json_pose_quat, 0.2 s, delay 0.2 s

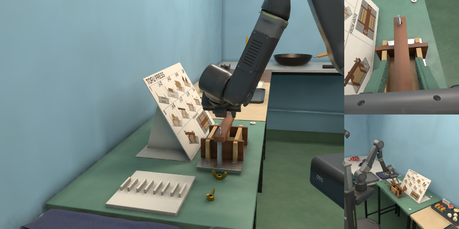R 339 -338 147, -37 -71 -60, -89 46 0, 42. Base. Camera 698 679 438, -17 -95 -26, -98 19 -3
{"arm": {"position": [0.339, -0.338, 0.147], "rotation": [0.383, 0.466, -0.762, 0.234], "gripper": 0.042}, "base": [0.000, 0.000, 0.000]}

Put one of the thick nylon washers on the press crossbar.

{"arm": {"position": [0.338, -0.339, 0.183], "rotation": [0.383, 0.466, -0.763, 0.234]}}
